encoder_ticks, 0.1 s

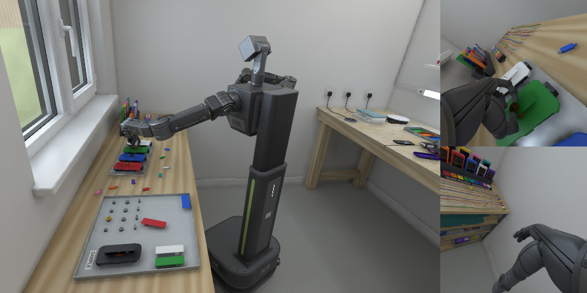R joints 102 72 -91 126 69 -75 56, 481 -266 1083, 0 -1 -100, 100 0 0, 81, tips 13 -11 103, 20 90 104, 5 89 105, -8 34 55, -18 33 50. L joints 31 67 -41 72 101 -49 -49, 517 464 845, 1 0 -100, -84 55 0, 5, tips 7 -26 91, 23 -50 92, 6 -38 60, -8 -34 55, -18 -33 49. Torso joints 737. Base. Camera -818 1040 1525, 66 -62 -42, -66 -75 8
3212,2872,1014,3477,2833,1196,2682,81,13,-11,103,20,90,104,5,89,105,-8,34,55,-18,33,50,2404,2815,1585,2869,3199,1489,1493,5,7,-26,91,23,-50,92,6,-38,60,-8,-34,55,-18,-33,49,737,0,0,2048

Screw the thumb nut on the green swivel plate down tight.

3212,2872,1014,3478,2834,1195,2682,80,13,-11,103,20,90,104,5,89,105,-8,34,55,-18,33,50,2404,2814,1585,2868,3199,1489,1491,10,5,-23,91,26,-53,92,6,-38,60,-8,-34,55,-18,-33,49,737,0,0,2048
